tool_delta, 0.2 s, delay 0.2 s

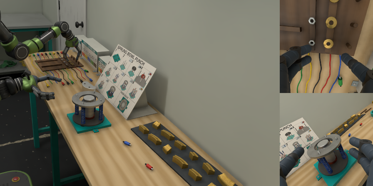R -340 596 1202, 100 7 -6, -8 33 -94, 86, tips 0 -52 146, 12 51 146, -12 51 147. L -414 719 1928, -1 100 -1, 85 2 53, 56, tips 0 37 146, 12 -36 147, -12 -36 147. Base. Camera 783, 4 44 90, 100 -9 0

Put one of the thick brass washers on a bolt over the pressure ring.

R500500500500500500501t500500500i500500500m500500499 L512501518499500500478t500486498i500513499m500512499
